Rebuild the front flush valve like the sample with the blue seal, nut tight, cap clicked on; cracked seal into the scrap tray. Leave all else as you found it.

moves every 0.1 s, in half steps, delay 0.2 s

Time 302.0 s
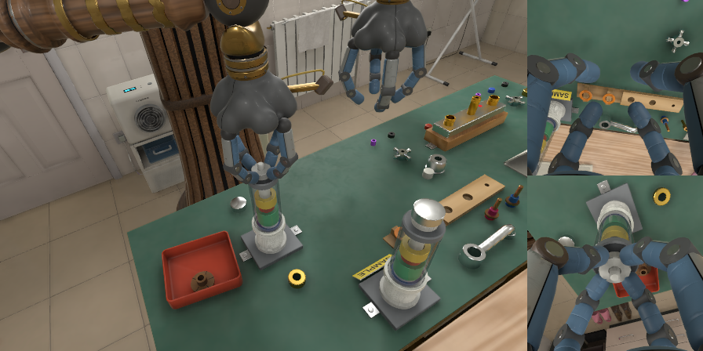C542 R491592359500600500436500423027t500477678i522498677m501524677r476501678e388524380 L552585402500600500509500600051t500536679i536500679m500465679r464500679e602531492

R495498505500544500500
R495498505500556500500i483511491m491481490r520490489
R496498503500560500500e508504501
R496498503500560500500i483515490m486481489r518485489
R496498503500560500500e508504501
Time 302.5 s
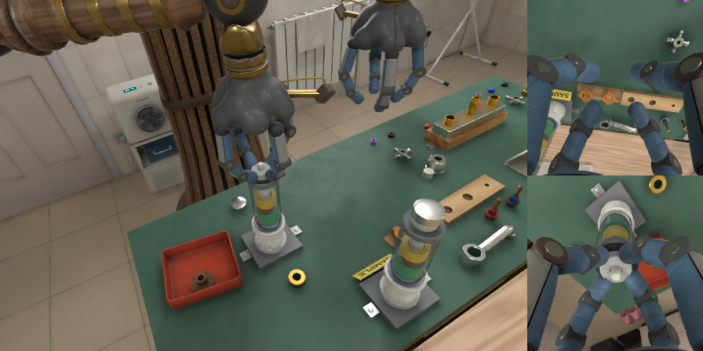C542 R491592359500600500416500446027t500477678i523496677m505524677r477504677e388525380 L552585402500600500509500600051t500536679i536500679m500465679r464500679e602531492

R496498501500542500500t501513493m482481489
R496498503500484500500
hold
R495498507500492500500t501513493i486517492m482482490
hold
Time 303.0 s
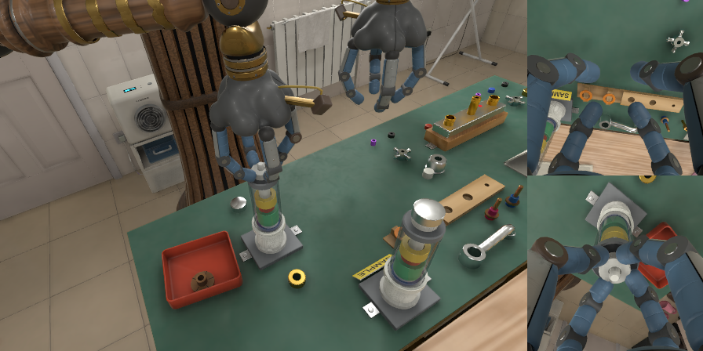C542 R491592359500600500408500462026t500477678i521495676m505523677r475506677e388526380 L552585402500600500509500600051t500536679i536500679m500465679r464500679e601530492

hold
R496498503500500500500
hold
hold
hold
R496498503500500500500
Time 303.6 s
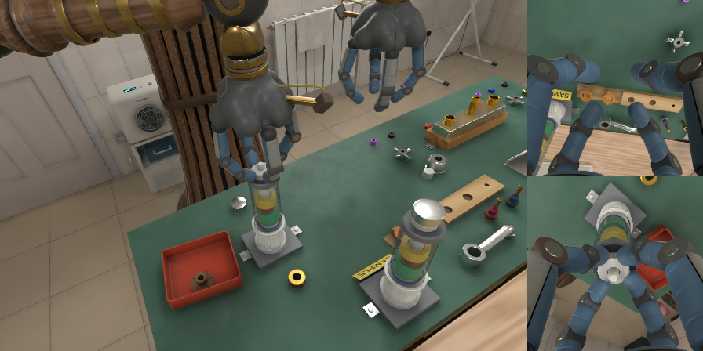C542 R491592358500600500408500461027t500477678i520496676m504523677r474506678e388526380 L552585402500600500509500600051t500536679i536500679m500465679r464500679e602530493

hold
R496498503
hold
R496498503500500500500
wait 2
R496498503
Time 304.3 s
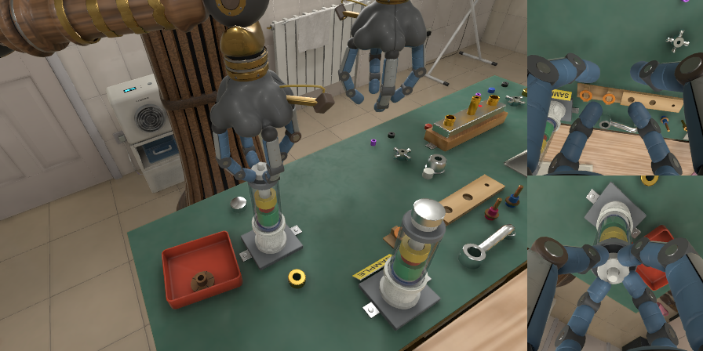C542 R491592358500600501409500459027t500477678i520497676m503523677r474505678e388526380 L552585402500600500509500600051t500536679i536500679m500465679r464500679e601530492

Rt501513493i488508494m492483491r521489489
Rt500506497i495504497m496493496r509496496
Rt500499500i500501500m499500500r500499500
Rt500499500i501501500m499501500r499499500
Rt500499500i502501500m499502500r498499500
Rt500498500i502501500m499502500r498499500
Rt500497500i504501500m499504500r496499500
Rt500488500i512502501m498510501r490497501
Rt500485500i513502502m498511501r491496501
Rt500490500i511502502m498509501r494496501
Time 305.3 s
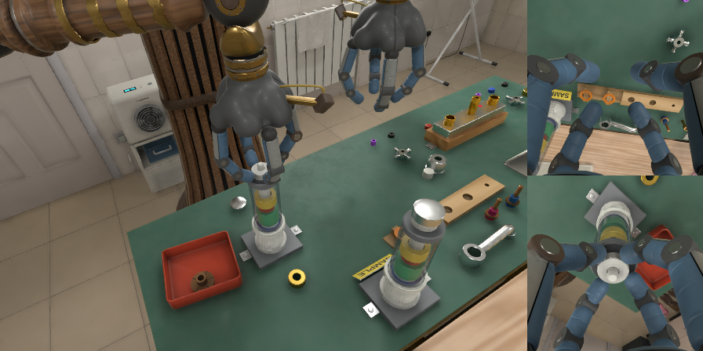C542 R491592358500600501408500460036t500472678i525497677m503527678r469505678e388526380 L552585402500600500509500600051t500536679i536500679m500465679r464500679e601530492

Rt500498500
hold
Rm499501500
R497482505500504500500i501501500
R495462509500506498500r499499500
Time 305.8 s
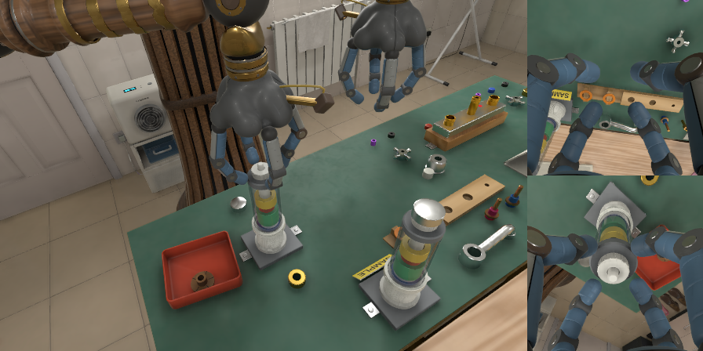C542 R491592358500600501408500460057t500461679i537499679m501538679r462501679e388526380 L552585402500600500509500600051t500536679i536500679m500465679r464500679e601530492

R500454514498500498500
R505460518500494500500
R500476540500484500500e504486499
R490494570500472500500e492498499
R470516583500466500500e476518500
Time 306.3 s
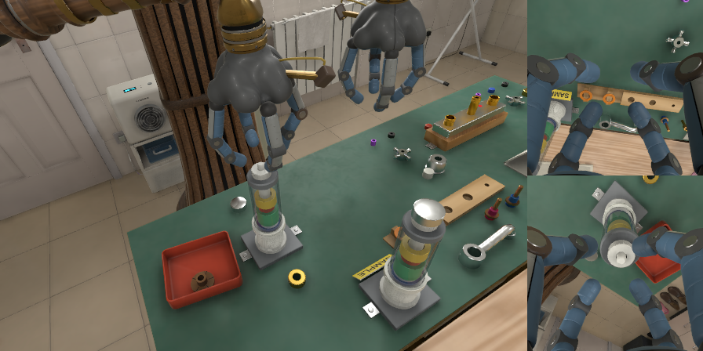C542 R492583362500600500409500459057t500461679i538500679m500538679r461500679e388522380 L552585402500600500509500600051t500536679i536500679m500465679r464500679e601530492

R453540578500464500500e458530500
R443562565502462500500e454540503
R441574553502462502500e452548505
R443580541502464500500e453548507
R448586530500464500500e455546509
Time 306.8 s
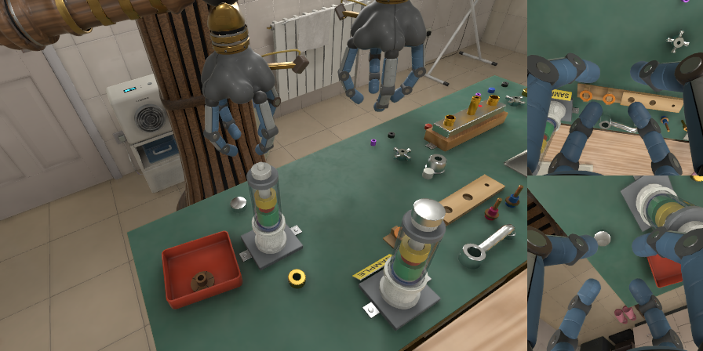C542 R482593381500600499428500431057t500461679i538500679m500538679r461500679e379526380 L552585402500600500509500600051t500536679i536500679m500465679r464500679e601530492

R453590521500464500500e457544510
R456594515500462500500e466548513
R460596506500462500500e468544513
R465596497500464500500e478542513
R473582494500470500500e485532510
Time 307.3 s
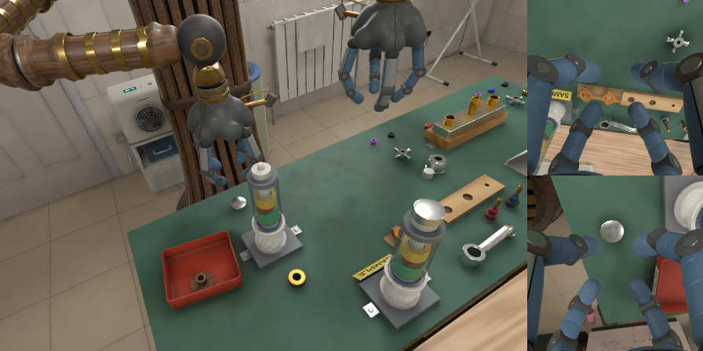C542 R470618388500600500457500410057t500461679i538500679m500538679r461500679e366539383 L552585402500600500509500600051t500536679i536500679m500465679r464500679e601531492

R483562492500478500500
R489534494500488500500
hold
R498498502
hold
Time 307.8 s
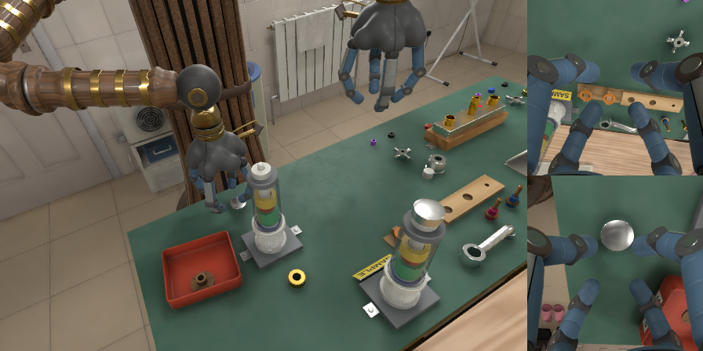C542 R465635386500600500477500403057t500461679i538500679m500538679r461500679e362546385 L552585402500600500509500600051t500536679i536500679m500465679r464500679e601531492

hold
hold
R518504510
R533512519
R527526516
R511536508e517518504
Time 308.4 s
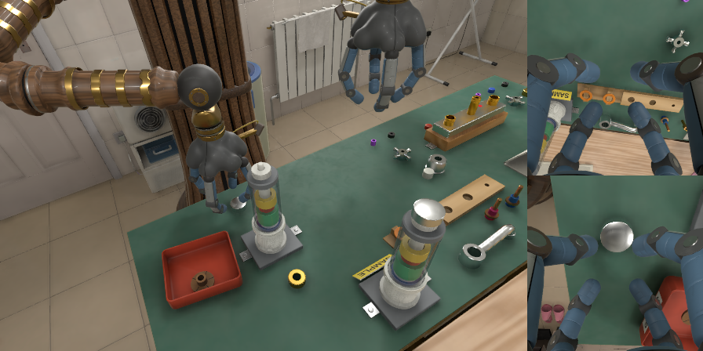C542 R466635386500600500477500403057t500461679i538500679m500538679r461500679e363547385 L551585402500600500509500600051t500536679i536500679m500465679r464500679e601530492

R500532502
R496524503
R496516503500498498500
R498508500
R498502500
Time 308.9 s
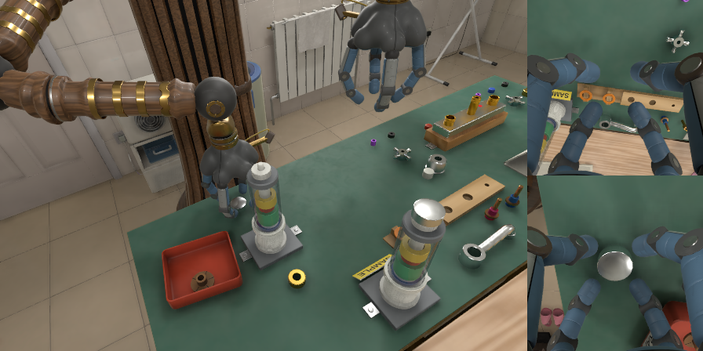C542 R470643389500600500476500403057t500461679i538500679m500538679r461500679e368552386 L552585402500600500509500600051t500536679i536500679m500465679r464500679e601530492

hold
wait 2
Rt500505500i495500500m500495500r506500500
Rt500510500i489500500m500489500r512500500
Rt500511500i488500500m500488500r513500500
Rt500503500i498500499m500498499r503500499
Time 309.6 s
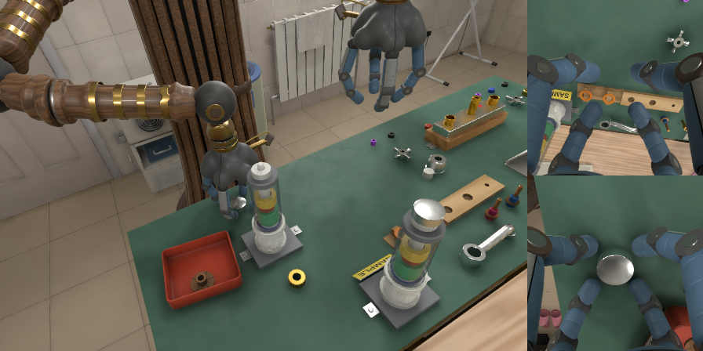C542 R470645389500600500477500403055t500462679i537500679m500537679r462500679e368552386 L552585402500600500509500600051t500536679i536500679m500465679r464500679e601530492

Rt500504498i494500497m500493497r507500496
Rt500509495i486500493m500486493r514500492
Rt500513493i479500490m500480490r521500489
Ri481500491r519500491
R498494502m500482491
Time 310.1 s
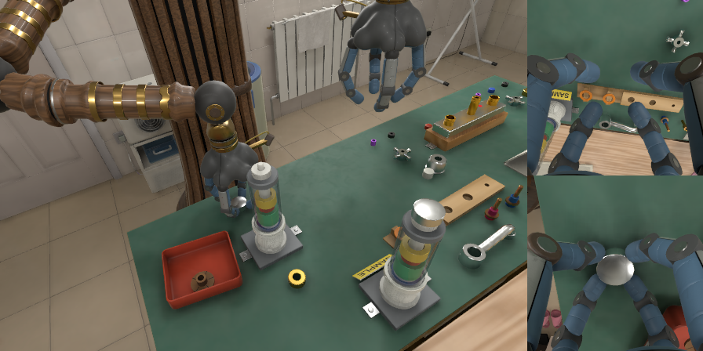C542 R470645389500600500477500403037t500472678i528500678m500528678r472500678e368552386 L552585402500600500509500600051t500536679i536500679m500465679r464500679e601530492

R498486502t500512495m500483492
R498470500
R498450500r518501492e503474491
R500428498500502500500e502460488
R503408493e506454487
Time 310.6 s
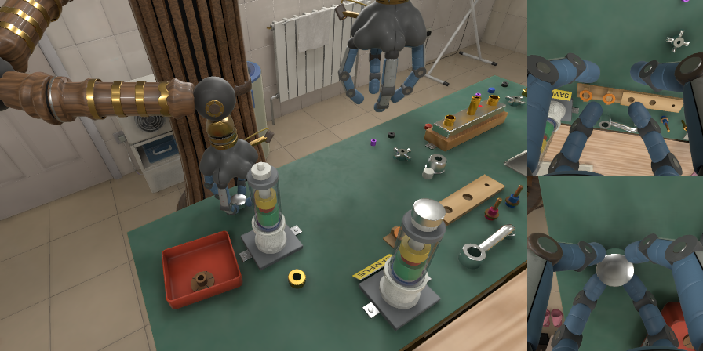C542 R471642389500600500477500403035t500472678i528500678m500527677r473499677e367551386 L552585402500600500509500600051t500536679i536500679m500465679r464500679e601530492

R506398487500502500500e508448487
R511396482e510444486
R515398478500502502500e518446487
R520402471e523450489
R525406464e531454491
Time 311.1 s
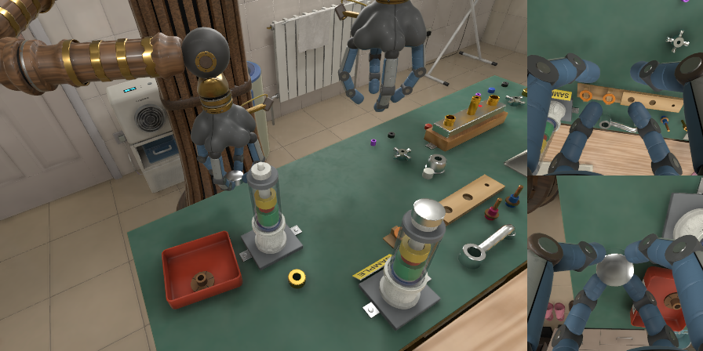C542 R472617386501600499476500403035t500472678i528500678m500527677r473499678e367538382 L552585402500600500509500600051t500536679i536500679m500465679r464500679e601530492

R528410457500502500500e535452493
R531414453e542454494
R536422446500502500500e544454495
R541432439500502500500
R545448433t500512494i481499491m501483492r518501491
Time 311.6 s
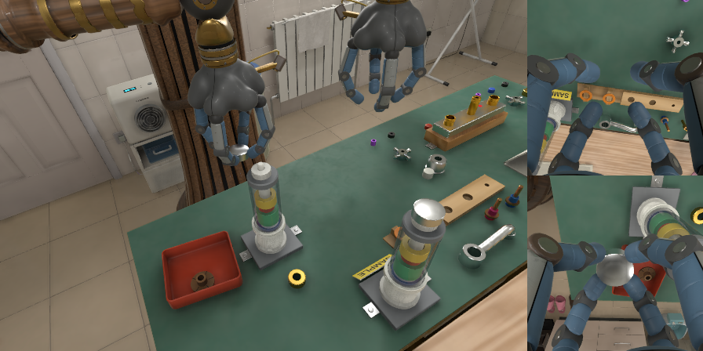C542 R480592375500600500474500403035t500472678i528500678m500527677r473499678e375524380 L552585402500600500509500600051t500536679i536500679m500465679r464500679e601530492

R538476442
R523508464498502498500
R508522485
hold
hold
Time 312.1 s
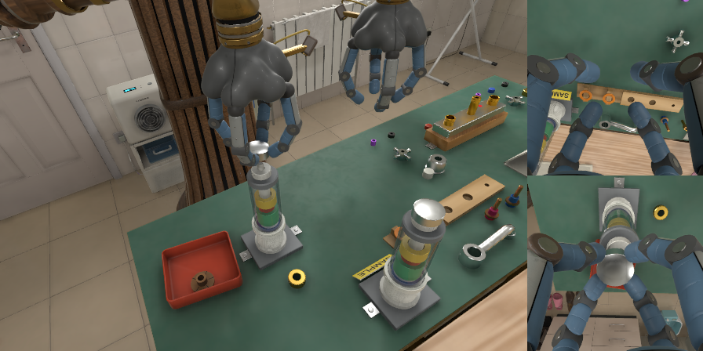C542 R491582360499600501473501404035t500472678i528500678m500527677r473500678e388518380 L552585402500600500509500600051t500536679i536500679m500465679r464500679e601530492

hold
hold
hold
R496506501t500515492i476500487m500479489r522500488
R496510501t500525485i463500476m500466479r535500478
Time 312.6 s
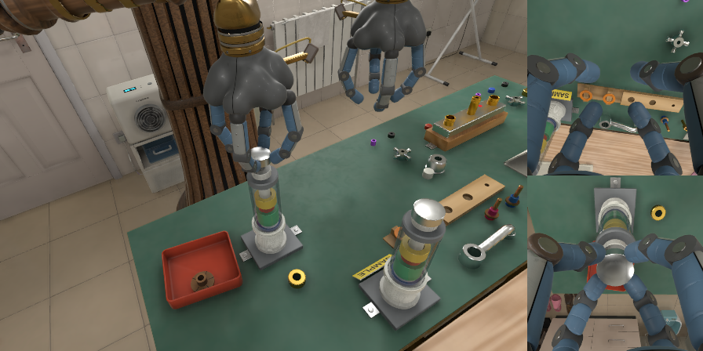C542 R491584359500600500473500404035t500472678i528500678m500527677r473500678e388519380 L552585402500600500509500600051t500536679i536500679m500465679r464500679e601530492

R496512501t500529481i458500470m500461473r540500472e506506501
R496512503m500461473e504504499
R496512503e504506501
R496512501t500528482e504510499
R496506501
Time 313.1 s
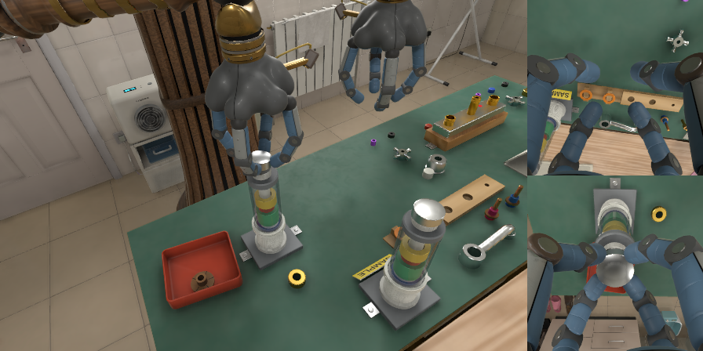C542 R491586359500600500473500404033t500473677i527500677m500526677r474499677e388520380 L552585402500600500509500600051t500536679i536500679m500465679r464500679e601530493

R496512501
R496514501
R496520501
R496522501
R496524501t500527483i460499472m501460472r541500471
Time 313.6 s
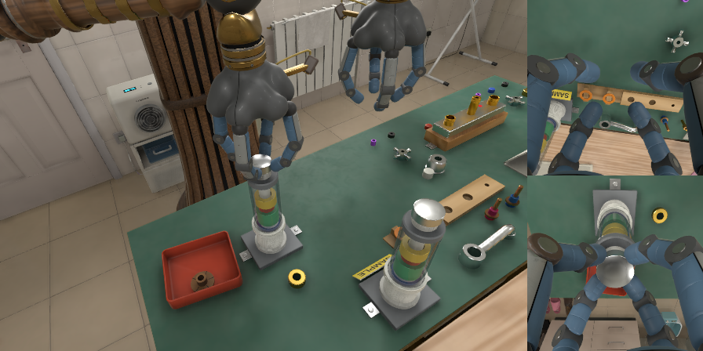C542 R491589359500600500473500404033t500474677i526501677m499526677r474500677e387521380 L552585403500600500509500600051t500536679i536500679m500465679r464500679e602531492

R496524501
R496526501
Ri461500473m500461473r540501473
hold
R496518501
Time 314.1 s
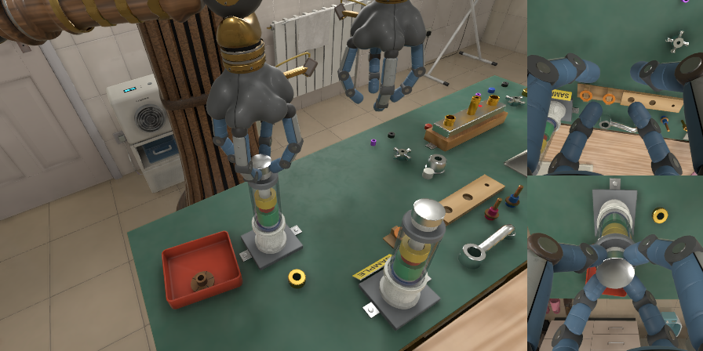C542 R491589359500600500473500404031t500474676i526500676m500525676r475499676e388522380 L551585403500600500509500600051t500536679i536500679m500465679r464500679e601531492

R496512501
R496506501
R496500501
hold
hold
R496498503
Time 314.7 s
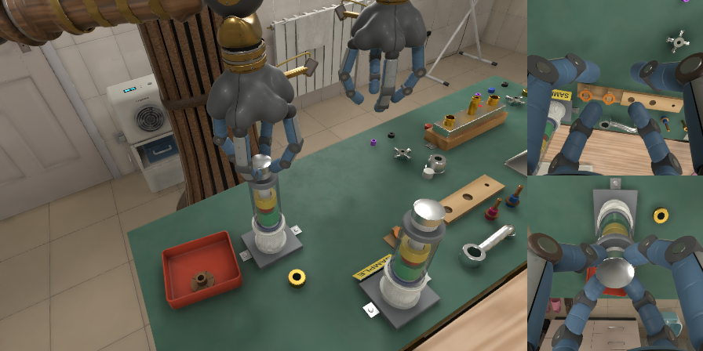C542 R491589359500600500473500404032t500474676i526501676m499525676r475499677e388522380 L552585402500600500509500600051t500536679i536500679m500465679r464500679e601531492

hold
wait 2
Rt500517491i474500486m501475486r526501485
Rt500503499i495500498m500495498r505500498
Rt500499500i501500500m500501500r499500500
Rt500499500
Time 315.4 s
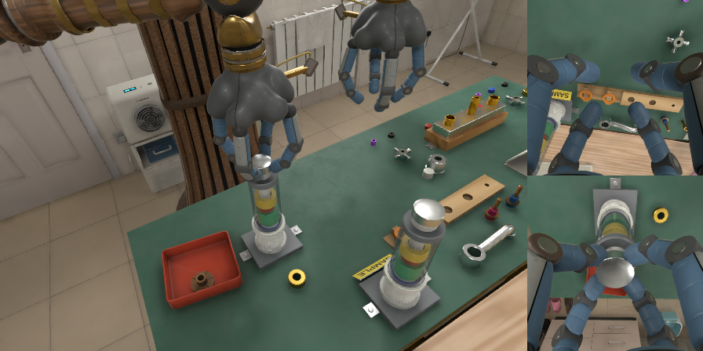C542 R491589359500600500473500404033t500474677i526501677m499526677r474499677e387522380 L552585402500600500509500600051t500536679i536500679m500465679r464500679e602531492

Rt500499499i500500499m500500499r499500499
Rt500498499i501500499m500501499r499500499
Rt500494500i505500500m500506500r494500500
Rt500493501i507499501m500508501r492501501
Rt500495502i506499502m501506502r493501502
hold
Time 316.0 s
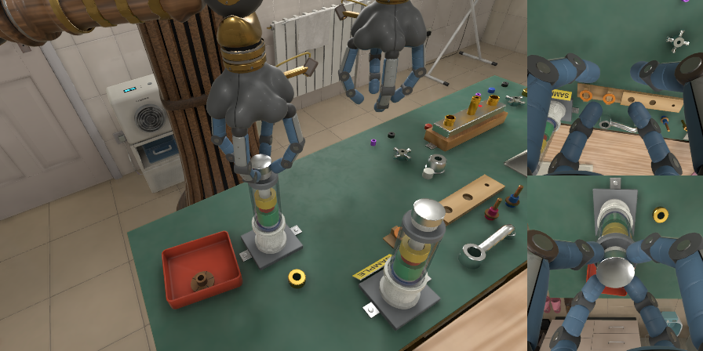C542 R491589359500600500473500404041t500469677i530501677m499530676r470499677e387522380 L552585402500600500509500600051t500536679i536500679m500465679r464500679e601531492

R498490500t500499501
R498470500m500501501
R490450503
R470440513
R445442522e451472499
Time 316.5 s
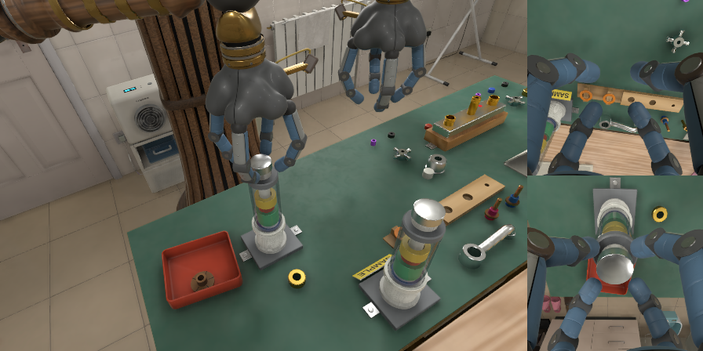C542 R491586359500600500473500404053t500464679i536500678m500536679r464500678e387521380 L552585402500600500509500600051t500536679i536500679m500465679r464500679e602531492

R422456532e431476500
R414470535
R427480529
R452484517
R479494509
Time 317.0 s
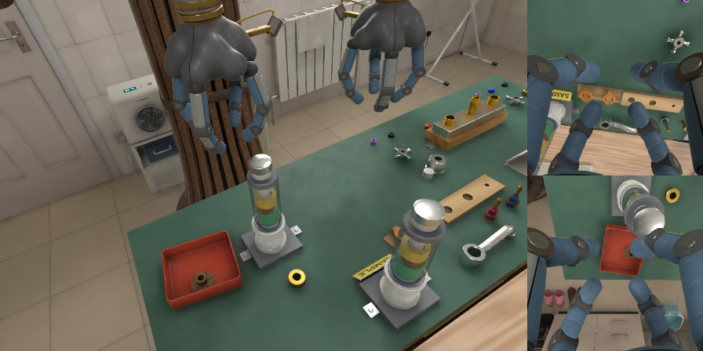C542 R476574365501600499473499404054t500464679i536500678m500537679r464500678e372514380 L551585402500600500509500600051t500536679i536500679m500465679r464500679e602531492

hold
hold
hold
hold
hold
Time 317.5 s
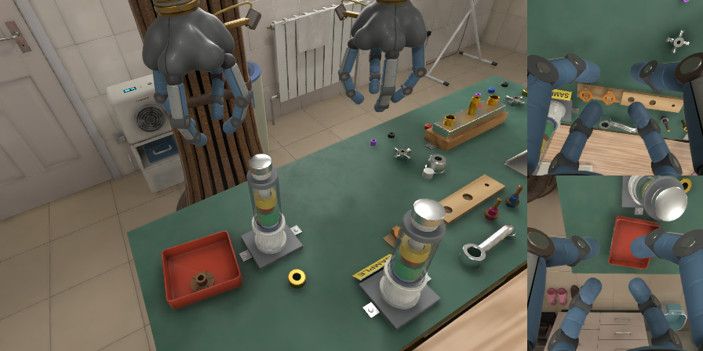C542 R470572367500600500473500404054t500464679i536500678m500537679r464500679e366514381 L552585402500600500509500600051t500536679i536500679m500465679r464500679e602531492

hold
hold
hold
hold
R496498503
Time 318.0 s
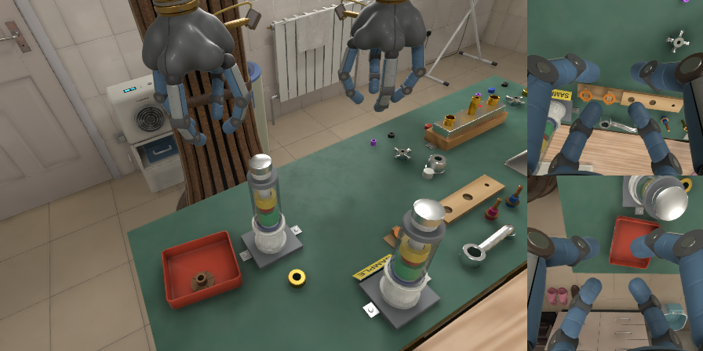C542 R470572367500600500473500404054t500464679i536500678m500537679r464500679e366514381 L552585402500600500509500600051t500536679i536500679m500465679r464500679e602531492

hold
hold
hold
hold
hold
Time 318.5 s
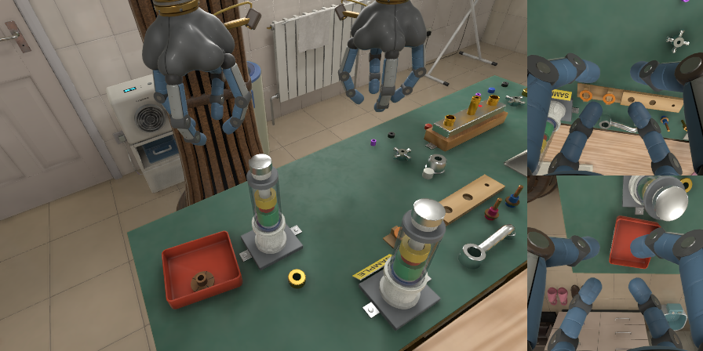C542 R470572367500600500473500404054t500464679i536500678m500537679r464500679e366514381 L552585402500600500509500600051t500536679i536500679m500465679r464500679e602531492

done
